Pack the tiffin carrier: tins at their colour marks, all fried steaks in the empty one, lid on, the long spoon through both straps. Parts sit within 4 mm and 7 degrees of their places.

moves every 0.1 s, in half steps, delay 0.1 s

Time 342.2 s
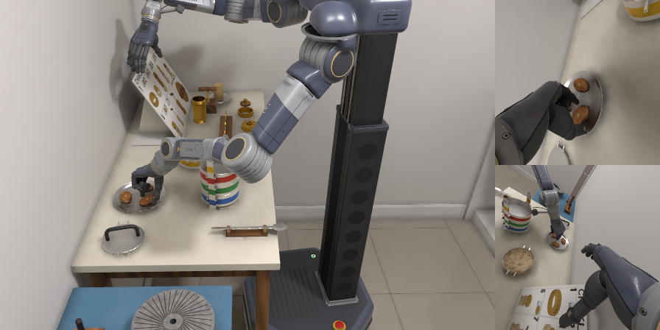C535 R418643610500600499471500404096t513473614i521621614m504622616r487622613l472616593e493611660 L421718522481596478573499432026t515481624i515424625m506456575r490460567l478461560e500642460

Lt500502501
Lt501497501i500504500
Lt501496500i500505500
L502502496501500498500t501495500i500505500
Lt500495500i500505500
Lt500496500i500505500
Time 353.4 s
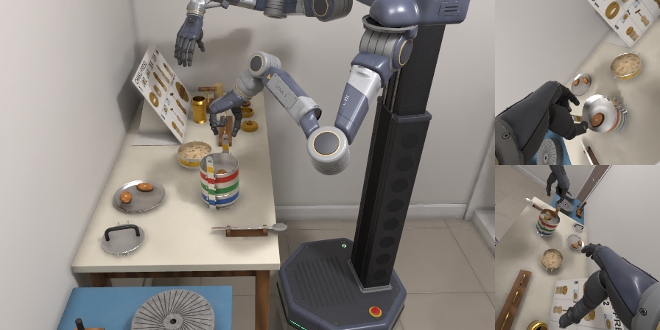C535 R455643624500600499472500404096t513473614i521621614m504622616r487622613l472616593e529611675 L484660528499600495597500475024t515480624i515427625m506456574r490460566l478461560e548637460

hold
L503496499
L503500499500500500500
hold
hold
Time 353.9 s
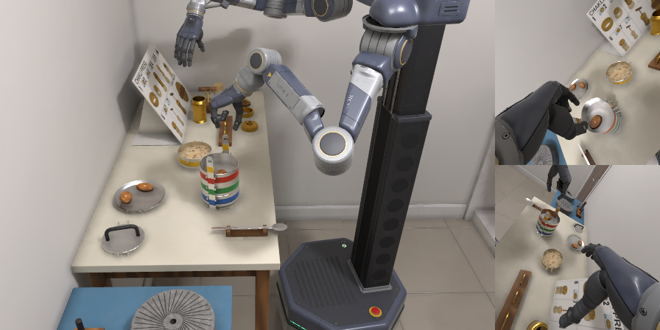C535 R455643624500600499472500404096t513473614i521621614m504622616r487622613l472616593e529611675 L484657528500600500596500472024t515480624i515427626m506456574r490460566l478461560e548637459

B506502500
B517504499
B528507499
B537510499
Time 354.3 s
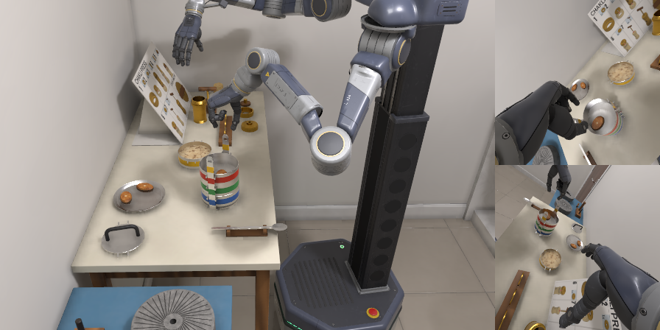C535 R450642622500600499471499404096t513473614i521621614m504622616r487622613l472616593e522611672 L479657526499600499596500471024t515480624i515427626m506456574r490460566l478461560e542637457

B544512499
B547512499
B546512499
B542511499
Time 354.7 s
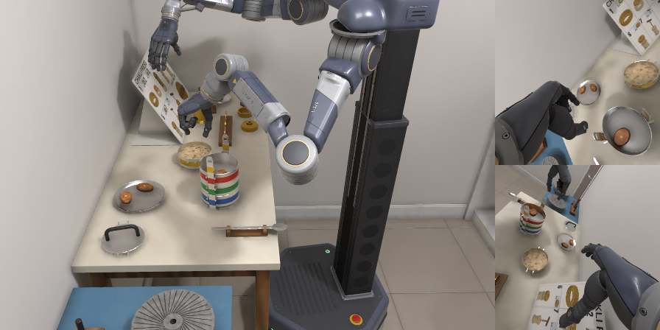C535 R429643613501600500471500404096t513473614i521621614m504622616r487622613l472616593e504611664 L458658518500600500596500471024t515480624i515427625m506456574r490460566l478461560e523637449

B536509499
B526506499
B515504499
hold
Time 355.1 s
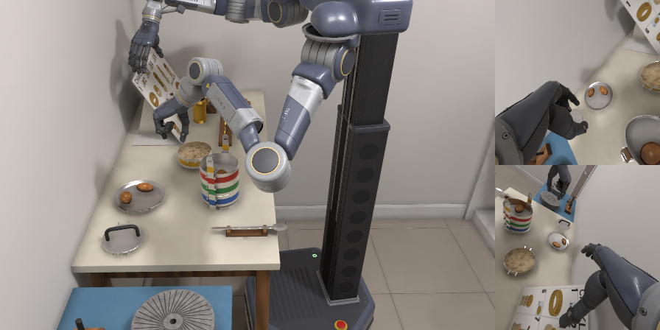C535 R418643609501600500471500404096t513473614i521621614m504622616r487622613l472616593e493611660 L447658513500600500596500471024t515480624i515427626m506456574r490460566l478461560e511637444

hold
hold
hold
hold
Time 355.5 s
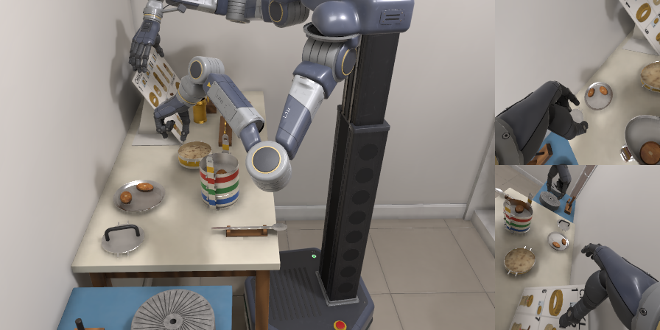C535 R420642610500600499471499404096t513473614i521621614m504622616r487622613l472616593e493611660 L448657514500600499596500471024t515480624i515427625m506456574r490460566l478461560e511637444

hold
hold
hold
hold
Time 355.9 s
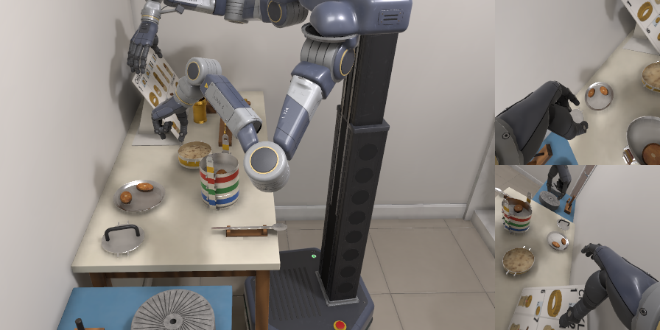C535 R418643609500600500471500404096t513473614i521621614m504622616r487622613l472616593e493611660 L447658513500600500596500471024t515480624i515427625m506456574r490460566l478461560e511637444

hold
L493508501499506502500t500507500i500493500
L482520506496512505500t500514500i500486500
L470532509493520508500
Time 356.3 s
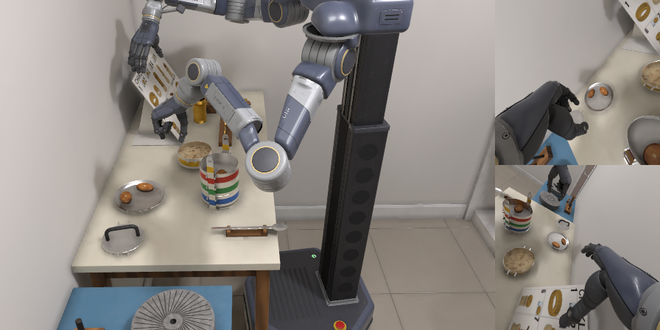C535 R419643609500600499471500404096t513473614i521621614m504622616r487622613l472616593e493611660 L445660514498600498594501467034t515486624i515420626m506456574r490460566l478461560e511637445

L461542512492528510500
L457548515491532511500
L456550517491534511500
L456550517491534511500
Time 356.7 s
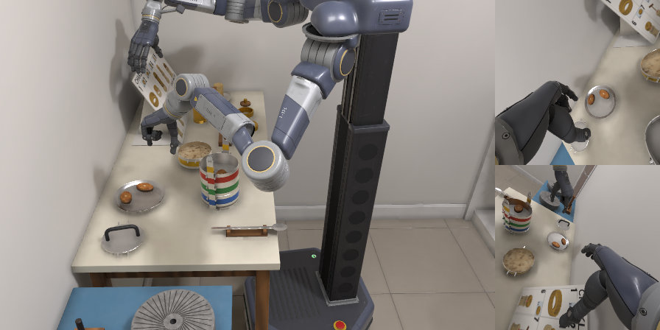C535 R418643609500600500471500404096t513473614i521621614m504622616r487622613l472616593e493611660 L435670517490599492584504446045t515494624i515413626m506456574r490460566l478461560e509638446

L455550514493532512500e482492508
L455550514492532514500
L453548513490532513500
L455548514491534511500
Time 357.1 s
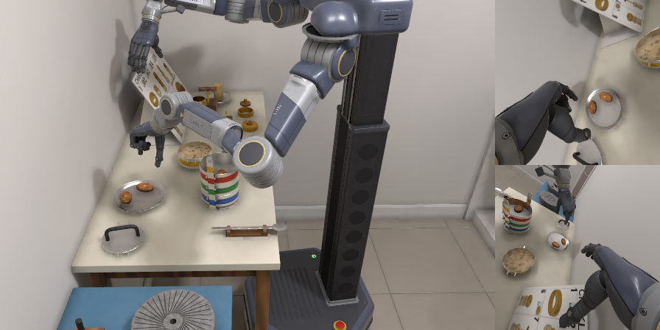C535 R418643609500600500471500404096t513473614i521621614m504622616r487622613l472616593e493611660 L424681520479597489568506426045t515494624i515413626m506456574r490460566l478461560e504636449

L457550515493534512500
L455550514493532512500
L455550514491532511500
L455548514490532513500
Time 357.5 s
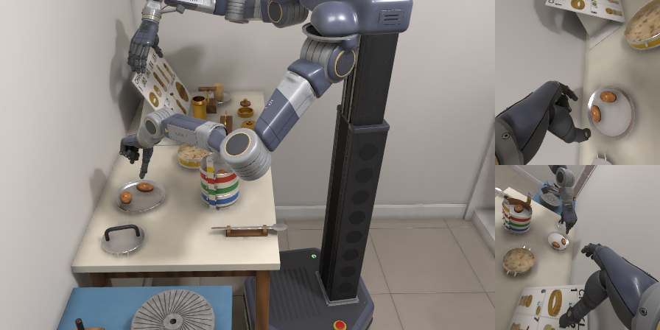C535 R418643609500600500471500404096t513473614i521621614m504622616r487622613l472616593e493611660 L414692524469594489547505412045t515494624i515413626m506456574r490460566l478461560e497634454

L458546513491530511500
L470534509494524508500
L482522506497518507500
L493510501
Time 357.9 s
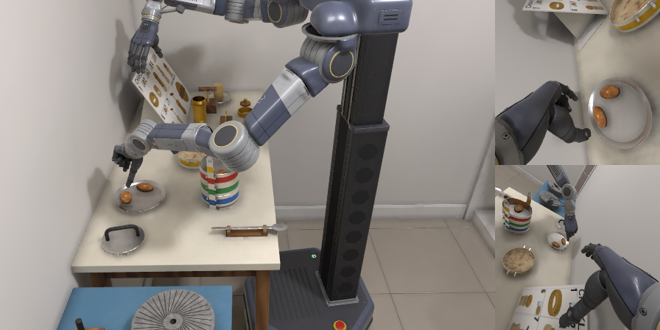C535 R418643610500600499471500404096t513473614i521621614m504622616r487622613l472616593e493611660 L406701526461592491529503404045t515494624i515413626m506456574r490460566l478461560e493635462

L500502500499502502500
hold
hold
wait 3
L504496500
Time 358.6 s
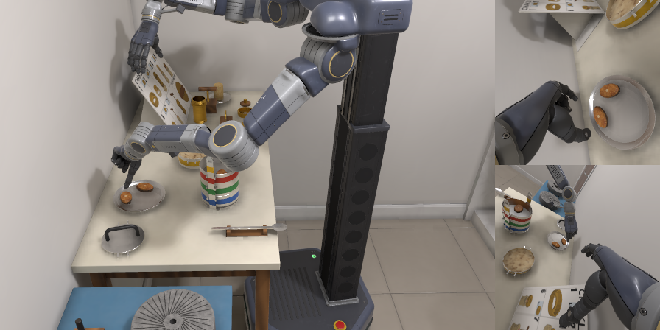C535 R418643609500600499471500404096t513473614i521621614m504622616r487622613l472616593e493611660 L405701527460591491529503404045t515494624i515413626m506456574r490460566l478461560e492635463

hold
hold
hold
L500508496
L499520493500498500500
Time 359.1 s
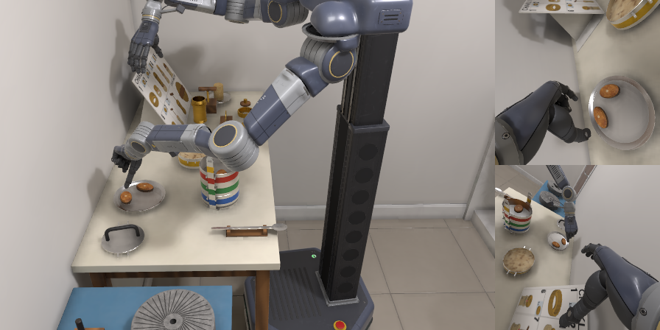C535 R418643609500600499471500404096t513473614i521621614m504622616r487622613l472616593e493611660 L405701527460591491529503404045t515494624i515413626m506456574r490460566l478461560e492635463

L495536491
L493548491499496502500e498514527
L499554493
L500550496
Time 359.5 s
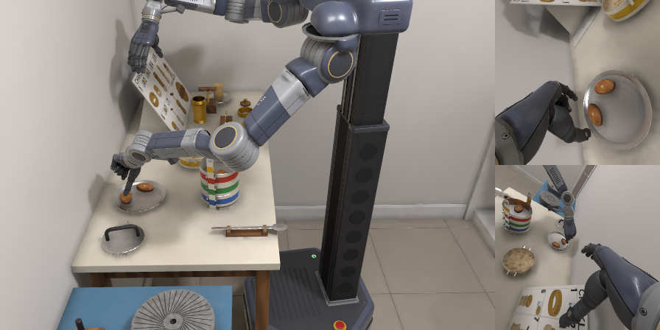C535 R418643609500600499471500404096t513473614i521621614m504622616r487622613l472616593e493611660 L404710525460591490531503405045t515494624i515413626m506456574r490460566l478461560e493639468

L503540497
L503526497500500500500
L505512498
hold
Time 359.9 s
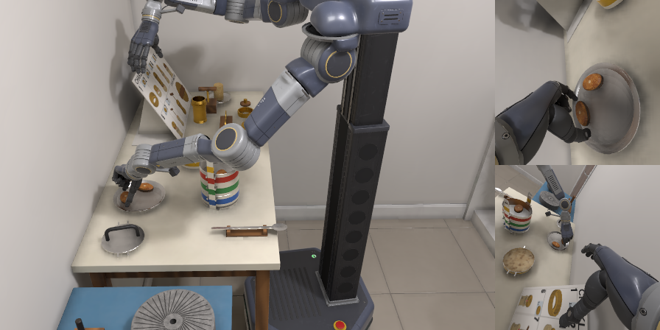C535 R418643610500600499471500404096t513473614i521621614m504622616r487622613l472616593e493611660 L403718525461591490531502405045t515494624i515413626m506456574r490460566l478461560e493642472

L503498499
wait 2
Lt500495500i500504500
L504498500t500494500
Li500504500
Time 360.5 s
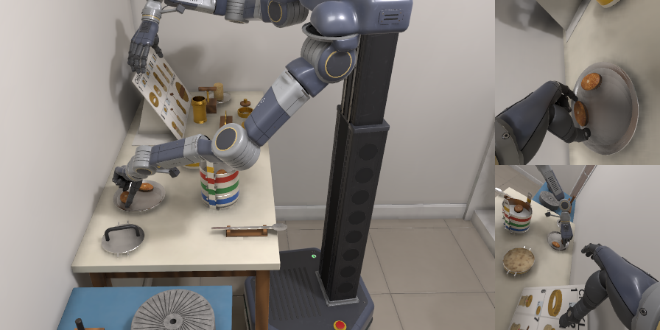C535 R418643609500600499471500404096t513473614i521621614m504622616r487622613l472616593e493611660 L404718525461591489531502405040t515491624i515416626m506456574r490460566l478461560e493642472

Lt500495500i500505500
Li500505500
Lt501501500i500500499
Lt501496500i500504500m500500499r500500499l501500499
Lt501493500i501507500m500500497r500500497l501500497
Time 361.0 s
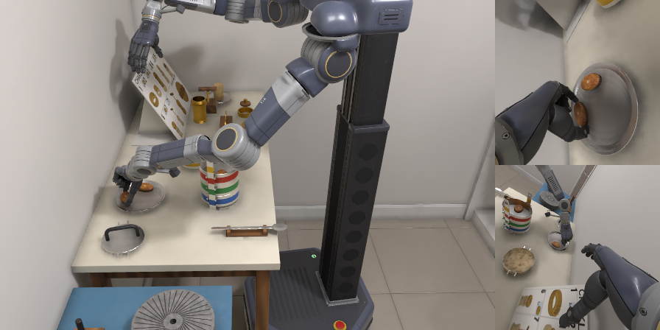C535 R418643609500600499471500404096t513473614i521621614m504622616r487622613l472616593e493611660 L404718525461591490531502405037t514489624i515418625m506456574r490460566l478461560e493642472

hold
Lt501491500i501507500m500500497r500500497l501500497
Li500507499m500500497r500500497
Lm500500497r500500497l500500498
Li500507499m500500497r500500497l500500498
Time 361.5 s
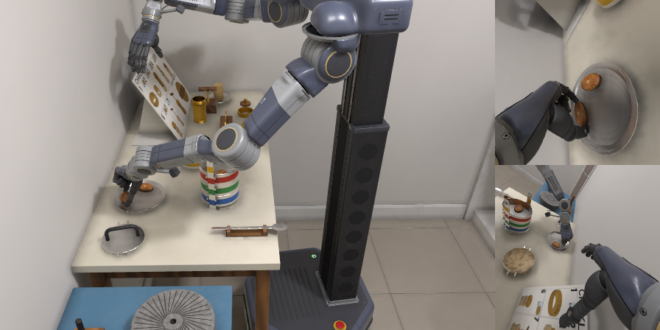C535 R418643609500600499471500404096t513473614i521621614m504622616r487622613l472616593e493611660 L404718525461591489531502405034t514487625i515420625m506456569r490460561l479461555e493642472

hold
L503496499m500500497r500499498l500499498
L503488499
L503474499
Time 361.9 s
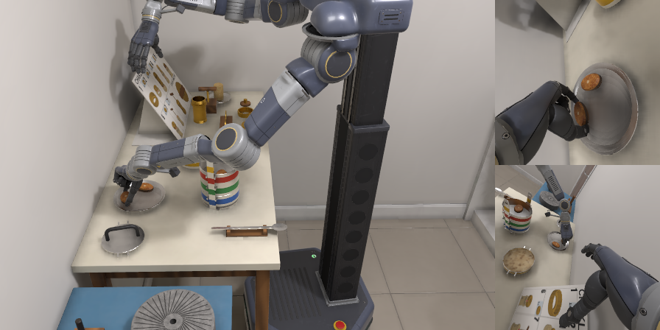C535 R418643609500600499471500404096t513473614i521621614m504622616r487622613l472616593e493611660 L404717525461591489531502405034t515487625i515421625m507456566r490460559l479460553e493641472

L503450499m500499499r500499499l500499499
L503430497e491468464
L503414497e489460459
L503406497e487458462
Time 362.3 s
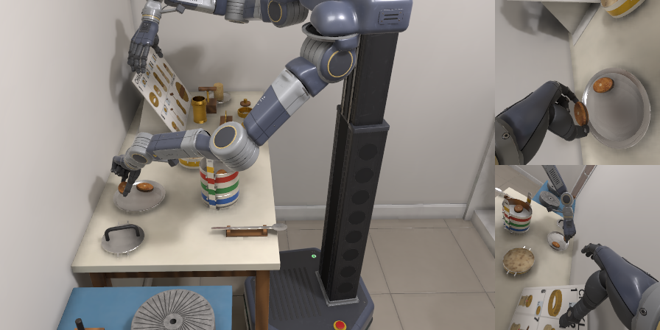C535 R418643609500600499471500404096t513473614i521621614m504622616r487622613l472616593e493611660 L404704525460591489531502405034t515487625i515421625m506455565r490459558l478459552e492635464

L503412499e489460469
L503424499e489464478
L503446499
L503466499
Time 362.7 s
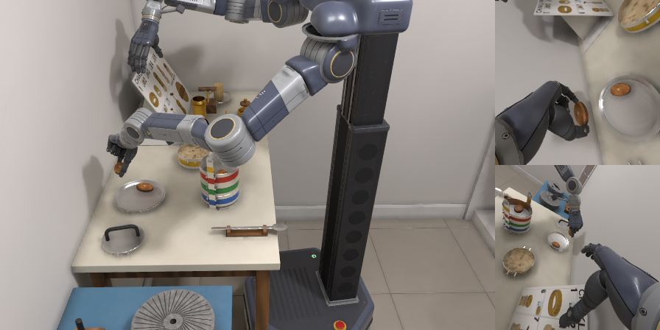C535 R418643609500600499471500404096t513473614i521621614m504622616r487622613l472616593e493611660 L404688525460591489531502405034t515487625i515421625m506455565r490459558l478459552e490628458

L503484499
hold
hold
B499500500
B492498500
